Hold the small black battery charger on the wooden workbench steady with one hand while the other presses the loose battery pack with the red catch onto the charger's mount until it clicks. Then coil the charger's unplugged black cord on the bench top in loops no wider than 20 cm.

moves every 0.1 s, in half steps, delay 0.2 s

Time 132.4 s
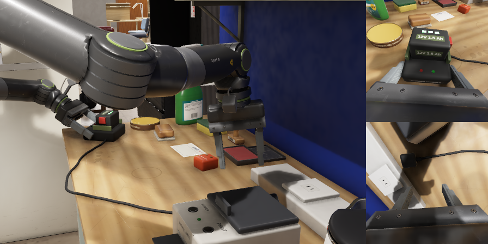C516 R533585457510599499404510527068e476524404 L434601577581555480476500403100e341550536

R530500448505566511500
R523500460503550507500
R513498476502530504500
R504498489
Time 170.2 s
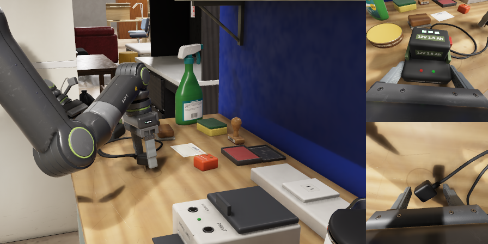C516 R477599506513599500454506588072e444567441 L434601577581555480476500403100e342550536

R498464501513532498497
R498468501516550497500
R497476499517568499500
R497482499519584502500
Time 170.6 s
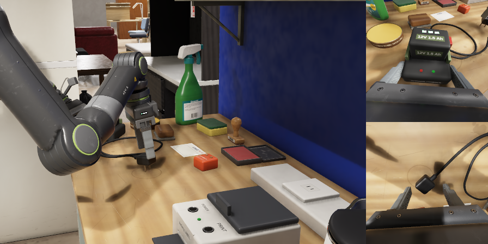C516 R477592506516599506477498597072e447566439 L434601577581555480476500403100e342550536

R497486499521594503500
R497488499520596504500
R497490499519596507500
R497492499520598508500
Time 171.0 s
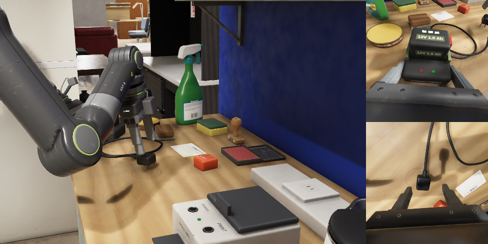C516 R477589506519598509544484588069e447566438 L434601577581555480476500403100e342550536

R496494497518598509500
R496496497516596510500
R497498499518596509500
R497498499520598508500
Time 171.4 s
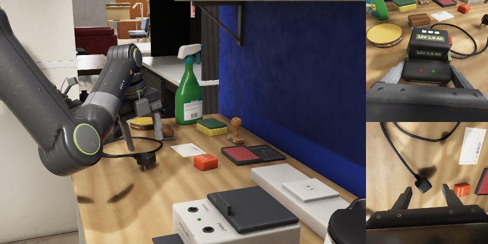C516 R477588506519598508593480531069e448566438 L434601577581555480476500403100e342550536

R496498497520598508500
R496498497521596508500
R497498499520596506500
R497498499519596507500
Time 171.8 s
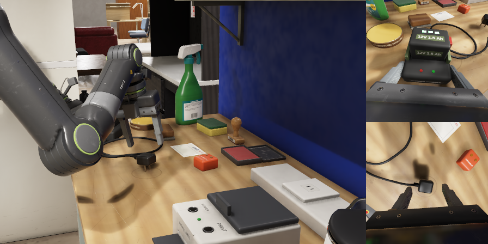C516 R477588506519598509589487456069e448566437 L434601577581555480476500403100e342550536

R497496499520596508500
R496496497520596510500
R496498497520598510500
R496498497520598508500
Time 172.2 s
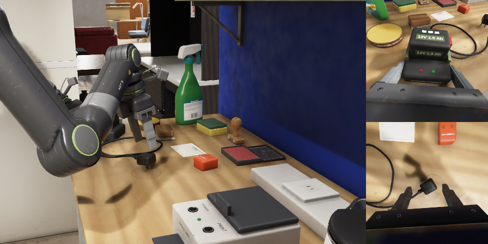C516 R477588506520598509535502406069e447566437 L434601577581555480476500403100e342550536

R496498497518590509500
R497498499517578507500
R497498499512562506500
R497498499509542505500
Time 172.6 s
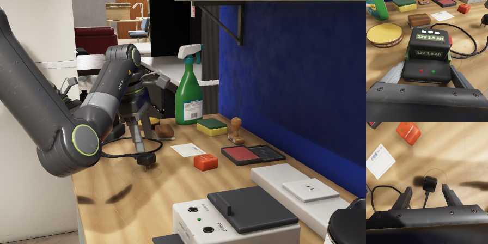C516 R477588506520598509467515407069e447566437 L434601577581555480476500403100e342550536

R497498499505524502500
hold
hold
R497496499500500500500
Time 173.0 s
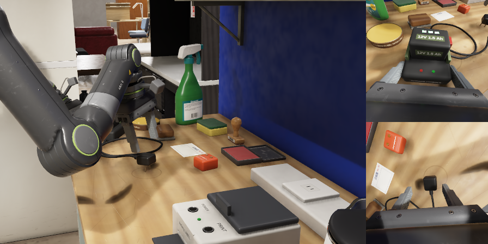C516 R476588506520598509448518417069e447566438 L434601577581555480476500403100e342550536

hold
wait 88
R497500499500500500495
R498504496497500504500
R497512495493498508491
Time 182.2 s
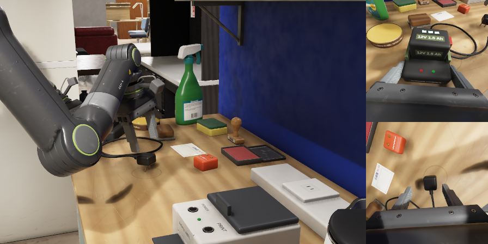C516 R476588506520598509448518417069e447566438 L434601577581555480476500403100e342550536

R498522496488498512500
R498530496486498513500
R498534496488498512500
R497534495492498511460
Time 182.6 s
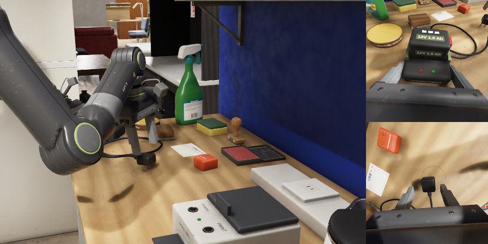C516 R477593506512599502448508415060e448565440 L434601577581555480476500403100e342550536

R498526496495500504460
R499518498498500501469
R499512498
hold
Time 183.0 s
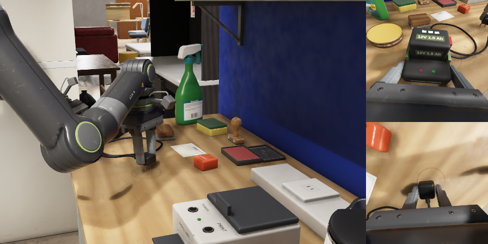C516 R477599505506600497448500414036e447565442 L434601577581555480476500403100e342550536

R499514498
hold
hold
hold
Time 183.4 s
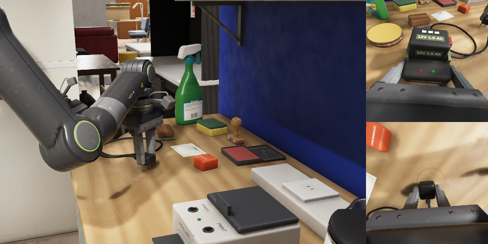C516 R477599505506600496449500414035e448565442 L434601577581555480476500403100e342550536

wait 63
R499508498
R497502499500498500500
R493494503500486496500
R486484509500470491500
R476478516500450487500
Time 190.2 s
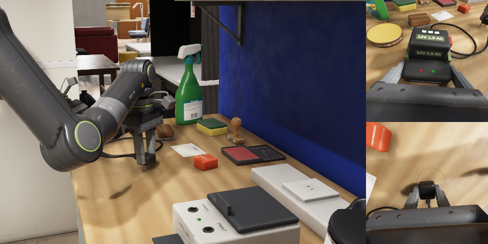C516 R477599505507600496450500413035e447566442 L434601577581555480476500403100e342550536

R469478524499432485500
R466484532499420485500
R464490537500412487500
R464494541500406491500
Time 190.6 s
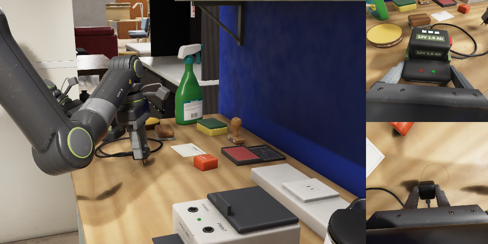C516 R472595510517599501492503400035e439570446 L434601577581555480476500403100e342550536

R463496544497404495500
R464496546497404499500
R464498546498404501500
R467498542500406500500
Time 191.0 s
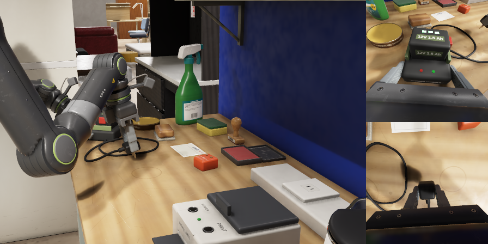C516 R464594520517598514560501420035e432572450 L434601577581555480476500403100e342550536

R470498539500408500500
R472498538499408498500
R473496535499408498500
R475496532502408499500
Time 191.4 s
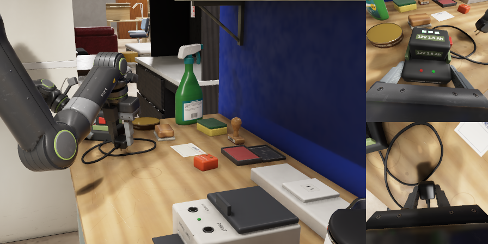C516 R458594530504598521598501480035e433570456 L434601577581555480476500403100e342550536

R477498531502408499500
R478498528501406497500
R479496526503406496500
R480496523503406496500
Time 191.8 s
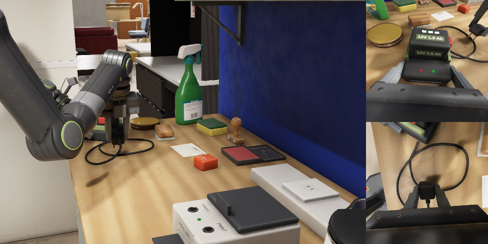C516 R453594537490598518587500549035e434567464 L434601577581555480476500403100e342550536

R483498519503406496500
R484498517504408494500
R485496516506410490500
R487496510507410488500
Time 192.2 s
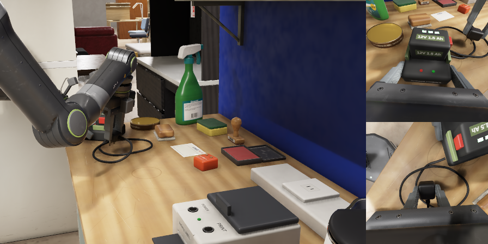C516 R450594543482598509532497595035e434563473 L434601577581555480476500403100e342550536

R490498507508412485500
R489498505509414482500
R489498505511418481500
R491498504508428485500
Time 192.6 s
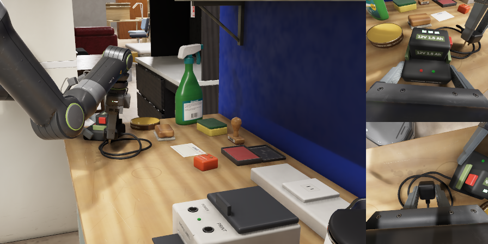C516 R448594545487599504464492593035e429563478 L434601577581555480476500403100e342550536

R493498503506444488500
R496498502504468494500
R503498501500492500500
R512498501495520504500
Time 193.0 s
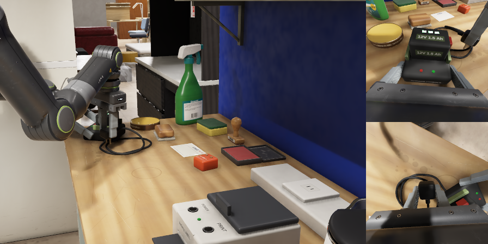C516 R446594546496600505424494565035e425564478 L434601577581555480476500403100e342550536

R521498501489546510500
R530496503485568516500
R537496507484584518500
R541496507487594515500
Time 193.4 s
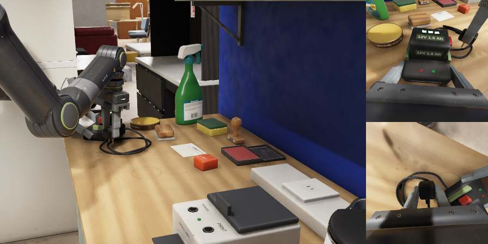C516 R450595547491600501441494580035e432560481 L434601577581555480476500403100e342550536

R541496507490596511500
R541496507495598507500
R544498508497600504500
R544500508497600499500
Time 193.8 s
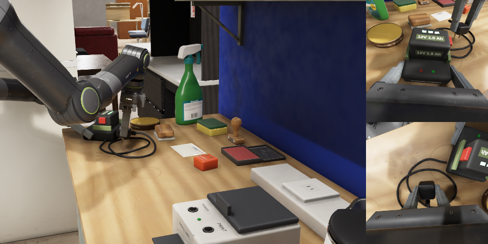C516 R460594549480598503510499600035e442554481 L434601577581555480476500403100e341550536

R544502508496598497500
R543504506496596495500
R543506506494594496500
R537506507494584496500
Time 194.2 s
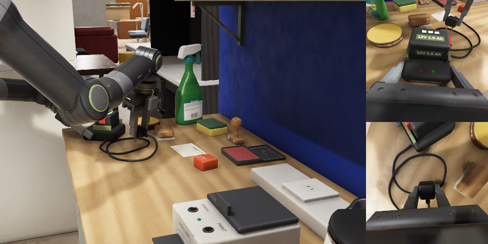C516 R470595551487598514576501565035e446554478 L434601577581555480476500403100e341550536

R531506505491572495500
R521508503492556497500
R514508502495540498500
R508506498495526498500
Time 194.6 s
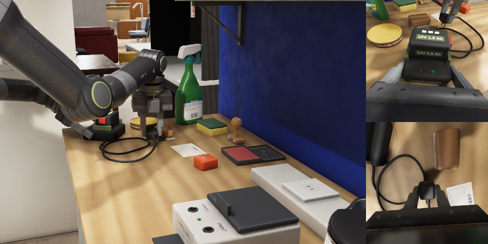C516 R479597553498599512600501509035e447551481 L434601577581555480476500403100e341550536

R504502500496516500500
hold
hold
hold
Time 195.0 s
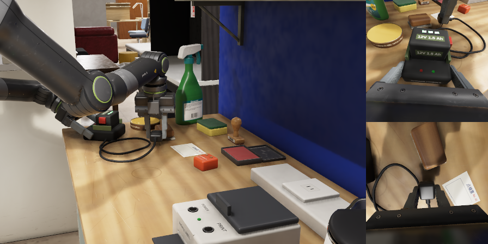C516 R481599553500600509600501491035e447550483 L434601577581555480476500403100e342550536

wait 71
R496496497
hold
hold
hold
R497498499500500500537
hold
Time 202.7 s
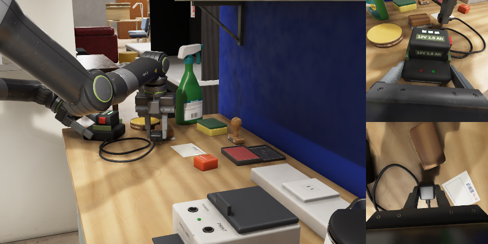C516 R481599553500600509600501491035e447550483 L434601577581555480476500403100e341550536

hold
hold
hold
hold
hold
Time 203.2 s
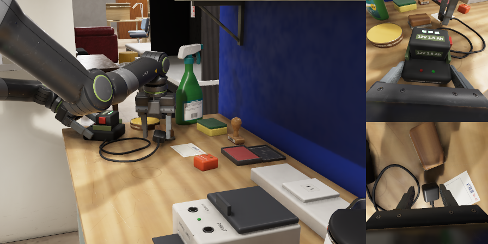C516 R481599553500600509600501491071e447550483 L434601577581555480476500403100e341550536

hold
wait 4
R499494498
R498484496499502498500
R496474497499506498500
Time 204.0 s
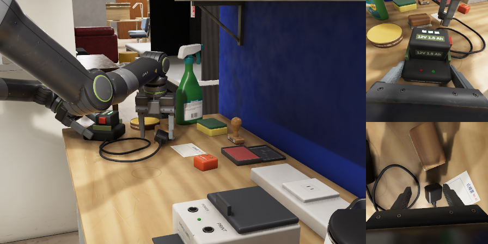C516 R481599553500600509600501491072e447550483 L434601577581555480476500403100e341550536

R496466497498516501500
R497464499497530504496
R497466499497552504500
R496472497500572504500
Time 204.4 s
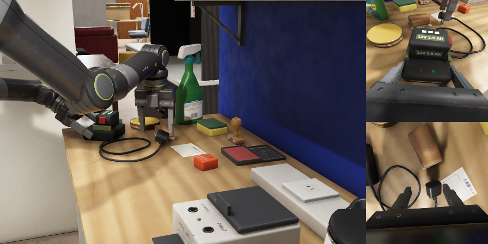C516 R481592553500600507598501478072e448548483 L434601577581555480476500403100e342550536

R496480497501588506500
R496486497501596506500
R496488500501600506500
R496492500501602506500
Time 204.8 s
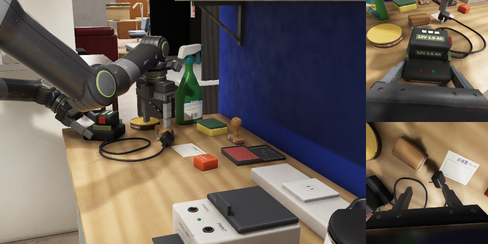C516 R481588553501600507565505424068e449547484 L434601577581555480476500403100e341550536

R497494499501602506500
R496494497501602506500
R496496497501602506500
R497498499501602506500
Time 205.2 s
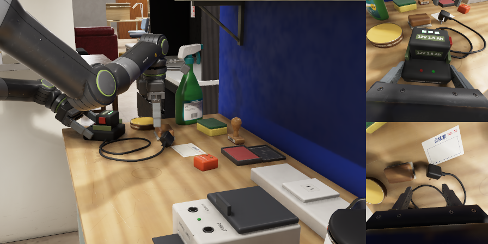C516 R481587553501600507491507401068e449547484 L434601577581555480476500403100e341550536

R497498499503602507500
R496496497503602507500
R496498497501602506500
R497498499501598506500
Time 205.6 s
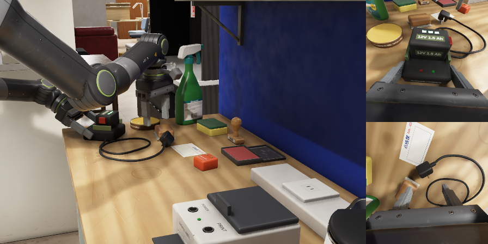C516 R481587553501600507423505437068e449547484 L434601577581555480476500403100e341550536

R496496500501586506500
R496496497502570504500
R496498497501550502500
R497498499501532502500
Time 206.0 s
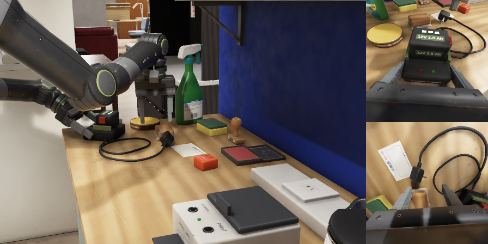C516 R481587553501600507400501498068e449547484 L434601577581555480476500403100e341550536

R497498499501514502500
hold
hold
hold
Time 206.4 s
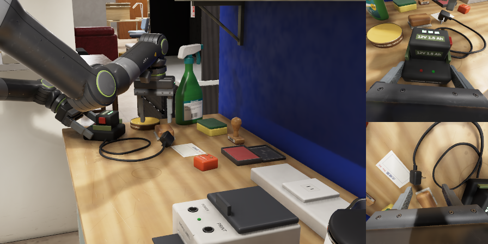C516 R481587553501600507401500512068e449547484 L434601577581555480476500403100e341550536

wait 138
R501498497502502504497
R507502492507504510492
R516506488510506517500
R522510485514508524487
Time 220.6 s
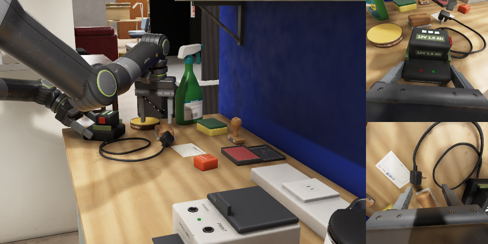C516 R482587552498600510401496514068e450547482 L434601577581555480476500403100e342550536

R525512483518510529500
R527516483518512529500
R520518486516510524500
R510522493510506517500
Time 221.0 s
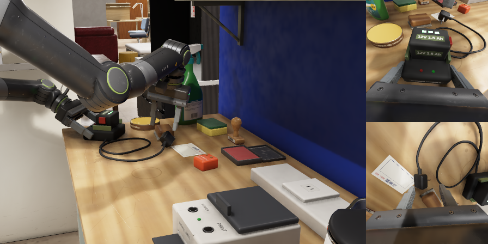C516 R488591549478595522405474519055e459545475 L434601577581555480476500403100e341550536

R498526501507502510500
R492524506
R489522505
R489516505500500500500
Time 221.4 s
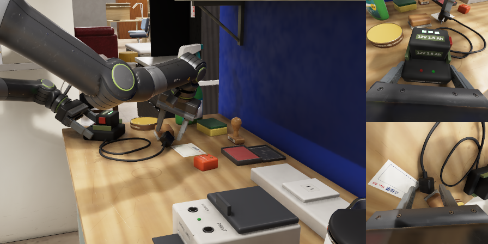C516 R489597549471591529409464520055e460544475 L434601577581555480476500403100e341550536

R492512502
R494506501500502500460
hold
hold
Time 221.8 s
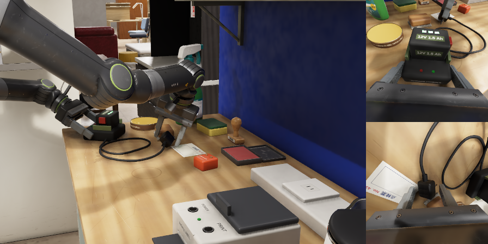C516 R488600550470591529409464520055e459544476 L434601577581555480476500403100e341550536

hold
R496498497
hold
hold
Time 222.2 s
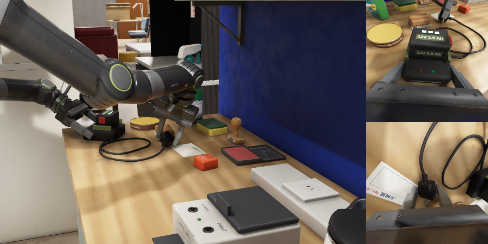C516 R488600550470591529409464521042e459544476 L434601577581555480476500403100e341550536

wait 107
R496496497498500496500
R496492497498500492500
R496490497496500487500
R496488497491498480500
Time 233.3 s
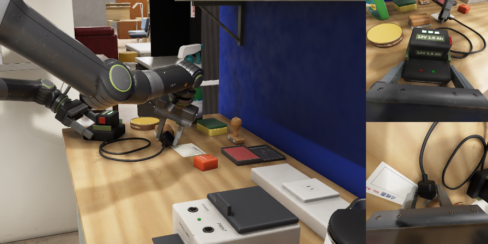C516 R488600550473592528408467521042e458545476 L434601577581555480476500403100e341550536

R496488497486498471500
R498488496485498463500
R498492496484498457500
R498494496483498455500
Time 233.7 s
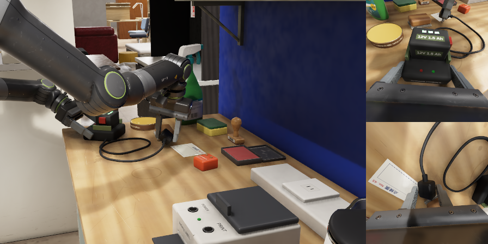C516 R488598550493598518403489522042e453549476 L434601577581555480476500403100e341550536

R498496496484498457500
R499496498486496456500
R499496498486496456500
R498498496487496460500
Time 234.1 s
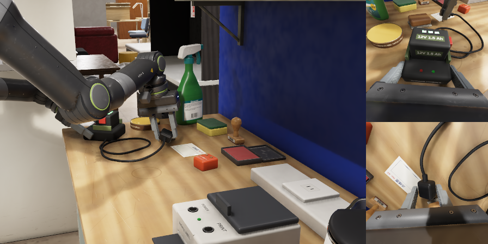C516 R488598549526596506405525519042e443555479 L434601577581555480476500403100e342550536

R498500496491496467500
R498502496492496473500
R499502498496498482500
R497504499497498490510
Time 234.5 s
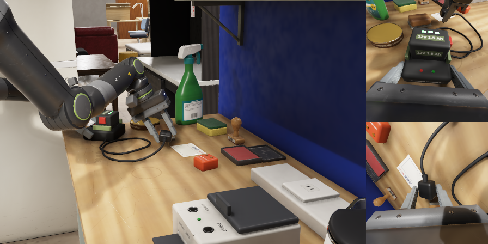C516 R489598549550586500414550513042e433559481 L434601577581555480476500403100e342550536

R499502498498500496508
R497498499499500498500
hold
R496498497
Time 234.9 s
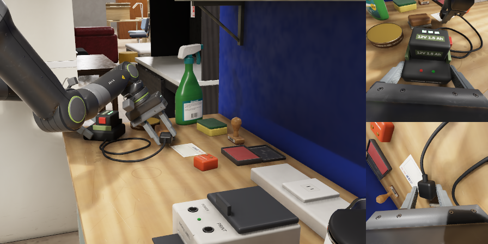C516 R489599549554584499417554512050e431559482 L434601577581555480476500403100e342550536

R496498497501500502500
R496498497502500504500
R496498497503500510500
R496500497501502517500
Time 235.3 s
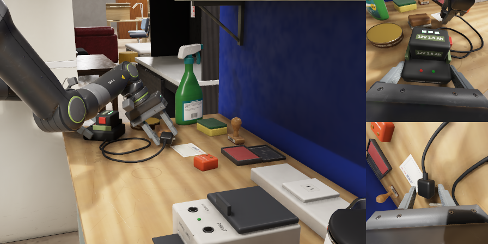C516 R489599549552585499415552512050e432560481 L434601577581555480476500403100e342550536

R499500498504502527500
R498502496506502535500
R496502495507504539500
R494500496508504540500
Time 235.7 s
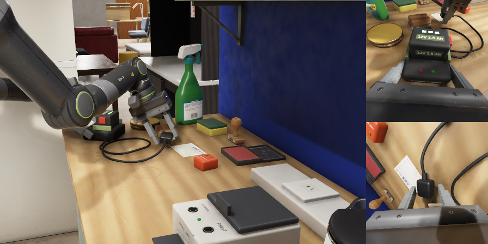C516 R488600549532595502406531515050e439556481 L434601577581555480476500403100e342550536

R494500496506502537500
R494500496504502531500
R495498498504502522500
R495496498502500514500
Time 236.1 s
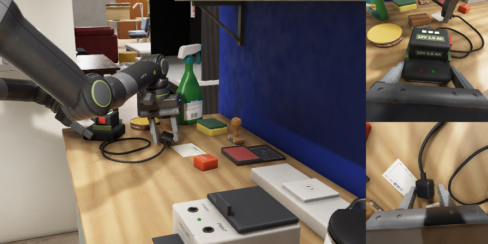C516 R488600548509599505402507518050e448550480 L434601577581555480476500403100e341550536

hold
R497496499501500502500
hold
hold
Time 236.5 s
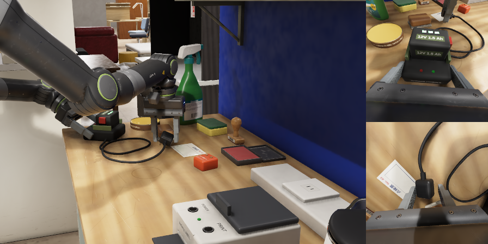C516 R488600548502600507402500518050e450549480 L434601577581555480476500403100e341550536

hold
hold
hold
hold
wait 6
